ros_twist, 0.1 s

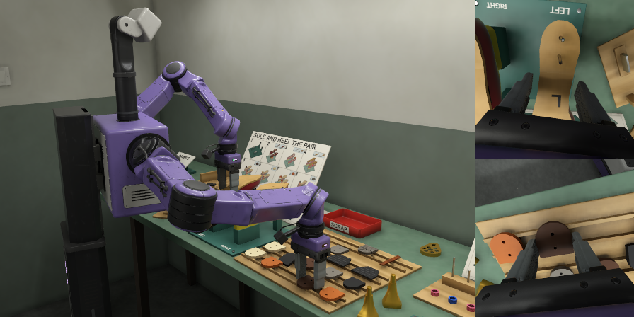R 397 -467 30, 0 0 -100, -24 97 0, 54. L 368 13 146, -1 0 -100, -14 99 0, 68. Base. Camera -201 -1443 621, 37 90 -23, 92 -39 -3

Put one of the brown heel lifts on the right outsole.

right_twist: {linear: {x: 0.001, y: -0.001, z: 0.008}, angular: {x: 0.01, y: 0.03, z: 0.00}}
right_gripper: {position: 0.050}
left_twist: {linear: {x: 0.001, y: -0.001, z: 0.008}, angular: {x: 0.00, y: 0.00, z: 0.00}}
left_gripper: {position: 0.068}
cmd_vel: {linear: {x: 0.000, y: 0.000}, angular: {z: 0.00}}
